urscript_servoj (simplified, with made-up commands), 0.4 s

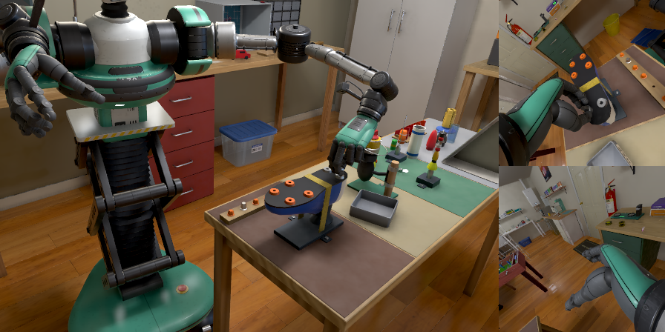R joints 62 64 -35 133 -140 78 -60, 527 -187 409, 63 56 -54, 70 -72 6, 96, tips 15 -12 123, 21 106 124, 4 106 125, -13 107 122, -28 104 102. L joints 102 64 -106 63 134 -76 -84, 527 403 170, -1 0 -100, -25 97 0, 15, tips 20 -31 123, 24 -62 125, 5 -61 124, -11 -43 56, -22 -42 51. Torso joints 264. Base. Camera 1136 -254 614, -75 47 -46, 51 86 5
right: servoj([1.0838, 1.1200, -0.6079, 2.3284, -2.4499, 1.3673, -1.0477])
right: rq_move(0)
right: set_thumb([0.015, -0.012, 0.123])
right: set_index([0.021, 0.106, 0.124])
right: set_middle([0.004, 0.106, 0.125])
right: set_ring([-0.013, 0.107, 0.122])
right: set_little([-0.028, 0.104, 0.102])
left: servoj([1.7791, 1.1133, -1.8506, 1.1063, 2.3426, -1.3311, -1.4690])
left: rq_move(214)
left: set_thumb([0.020, -0.031, 0.123])
left: set_index([0.024, -0.062, 0.125])
left: set_middle([0.005, -0.061, 0.124])
left: set_ring([-0.011, -0.043, 0.056])
left: set_little([-0.022, -0.042, 0.051])
set_torso([0.264])
set_base([0.000, 0.000, 0.0000])

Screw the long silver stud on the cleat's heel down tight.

right: servoj([1.0870, 1.1178, -0.6079, 2.3275, -2.4492, 1.3707, -1.0490])
left: servoj([1.9064, 1.3476, -1.9471, 1.5100, 2.0429, -0.8964, -0.7089])
left: rq_move(202)
left: set_thumb([0.016, -0.030, 0.124])
left: set_index([0.024, -0.064, 0.125])
left: set_middle([0.006, -0.064, 0.125])
left: set_ring([-0.010, -0.040, 0.064])
left: set_little([-0.021, -0.040, 0.058])
set_base([0.000, 0.000, 0.0002])
